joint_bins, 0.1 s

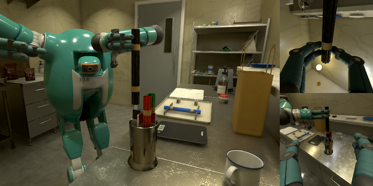R joints -49 133 28 84 43 66 150, 505 -297 351, 39 91 -15, 92 -39 -1, 126, tips 0 -75 146, 12 74 147, -12 74 147. L joints 104 28 -83 98 8 -89 11, 610 -61 378, 100 -3 -3, 3 100 -1, 19, tips 0 18 145, 12 -17 147, -12 -17 147. Torso joints 481. Base. Camera 1012 -350 350, -77 59 -23, 61 80 1

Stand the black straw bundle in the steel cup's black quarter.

131 126 127 129 127 127 129 255 128 128 128 128 128 128 128 128 128 126 126 124 128 124 127 132 8 128 128 128 128 128 128 128 128 128 127 128 128 128
